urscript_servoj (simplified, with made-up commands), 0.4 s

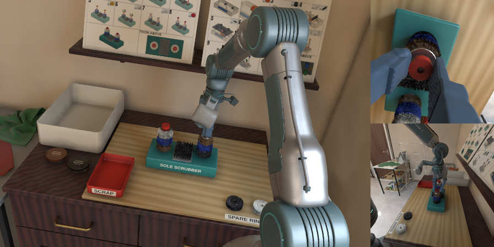R joints -12 40 91 2 51 -71, 610 130 175, -5 1 -100, -99 15 5, 27. Torso joints 330. Camera -409 270 855, 84 -5 -54, 1 -99 11
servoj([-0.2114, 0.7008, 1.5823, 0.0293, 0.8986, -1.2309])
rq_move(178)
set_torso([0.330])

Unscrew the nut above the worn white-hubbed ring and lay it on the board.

servoj([-0.2125, 0.7011, 1.5821, -0.0331, 0.8949, -2.0833])
rq_move(254)
